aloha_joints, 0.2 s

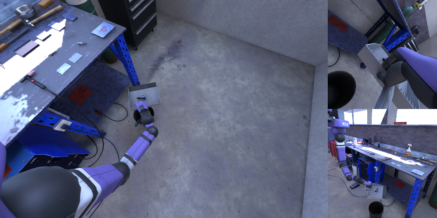R joints -49 -8 91 -56 -32 -17, 70 405 676, 0 32 -95, -43 86 29, 0, tips 17 43 121, 22 58 122, 4 50 123, -11 47 117, -27 52 107. Torso joints 240. Base. Head 83 69. Camera 207 55 1497, 4 36 -93, 99 -12 0
[-0.847, -0.138, 1.594, -0.977, -0.558, -0.289, 0.00, 0.017, 0.043, 0.121, 0.022, 0.058, 0.122, 0.004, 0.050, 0.123, -0.011, 0.047, 0.117, -0.027, 0.052, 0.107, 0.240, 0.000, 0.000, 0.000, 1.452, 1.200]

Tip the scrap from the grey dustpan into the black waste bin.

[-0.774, -0.202, 1.517, -0.995, -0.497, -0.423, 0.00, 0.011, 0.074, 0.100, 0.020, 0.043, 0.117, 0.006, 0.034, 0.112, -0.010, 0.042, 0.114, -0.027, 0.053, 0.107, 0.240, 0.000, 0.000, 0.000, 1.451, 1.200]
